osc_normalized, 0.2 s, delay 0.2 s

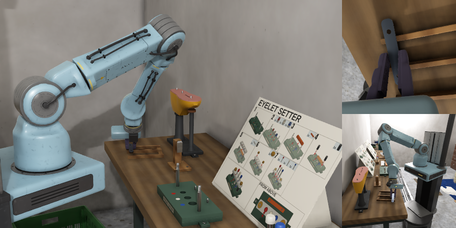R 535 178 825, 29 37 -88, 78 -63 0, 14. Base. Camera -543 -1035 1341, 71 67 -24, 69 -73 1

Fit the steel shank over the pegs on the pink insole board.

[0.002, -0.001, 0.193, 0.000, -0.001, 0.005, 1.00, 0.000, 0.000, 0.000]
